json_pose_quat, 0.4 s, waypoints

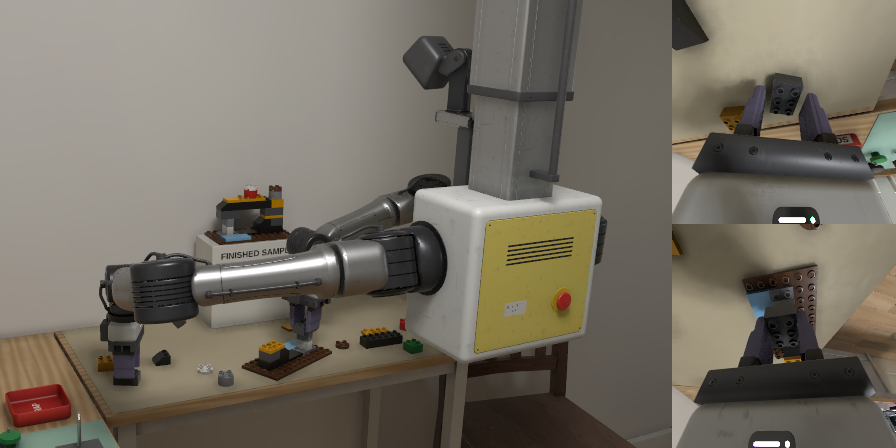R 409 172 71, 0 0 -100, -92 -40 0, 30. L 429 562 34, 0 0 -100, -88 48 0, 44. Base. Camera -1098 1057 734, 82 -52 -24, -52 -85 5
{"right": {"position": [0.409, 0.172, 0.071], "rotation": [0.001, -0.836, 0.549, 0.002], "gripper": 0.030}, "left": {"position": [0.429, 0.562, 0.034], "rotation": [0.001, 0.510, -0.860, 0.002], "gripper": 0.044}, "base": [0.000, 0.000, 0.000]}

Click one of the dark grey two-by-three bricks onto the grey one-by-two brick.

{"right": {"position": [0.408, 0.171, 0.070], "gripper": 0.000}, "left": {"position": [0.428, 0.562, 0.019]}}
